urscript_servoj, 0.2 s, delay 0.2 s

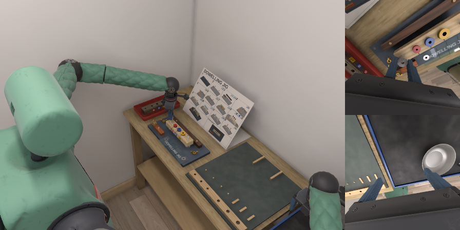R joints 59 49 -60 97 -109 97 -139, 811 -331 200, 0 0 -100, 0 -100 0, 110. L joints 65 66 -80 95 79 -77 -15, 751 519 115, 0 0 -100, -70 -72 0, 25. Torso joints 795. Camera 72 -575 1210, 41 65 -65, 85 -53 1
servoj([1.0307, 0.8618, -1.0558, 1.6882, -1.9079, 1.6879, -2.4255]) # right
rq_move(0) # right
servoj([1.1348, 1.1595, -1.4044, 1.6635, 1.3706, -1.3462, -0.2588]) # left
rq_move(198) # left
set_torso([0.795])

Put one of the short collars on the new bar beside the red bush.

servoj([1.0314, 0.8621, -1.0554, 1.6890, -1.9073, 1.6888, -2.4250]) # right
servoj([1.1483, 1.1566, -1.4369, 1.6559, 1.3735, -1.3252, -0.2584]) # left
rq_move(221) # left
